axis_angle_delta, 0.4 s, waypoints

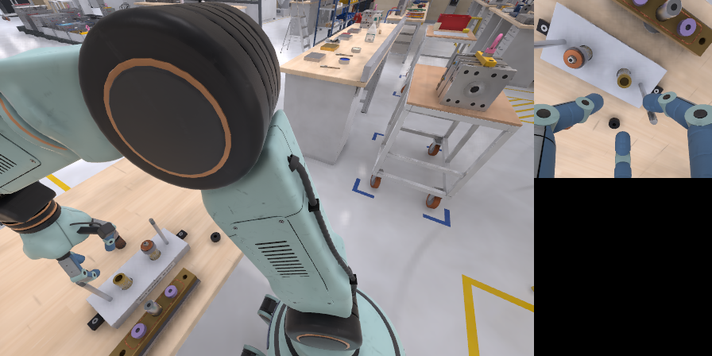R 425 109 1037, 1 0 -100, 11 99 1, 48, tips 0 -32 147, 28 16 146, -28 16 147. Base. Head -66 45. Camera 8 135 1467, 29 -65 -70, -92 -40 0

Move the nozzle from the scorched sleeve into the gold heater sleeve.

position: 7.7 -4.5 0.8; rotation: -0.27 0.96 0.02 0.3; gripper: 4.8; thumb: 0.0 0.0 0.0; index: 0.0 0.0 0.0; middle: 0.0 0.0 0.0
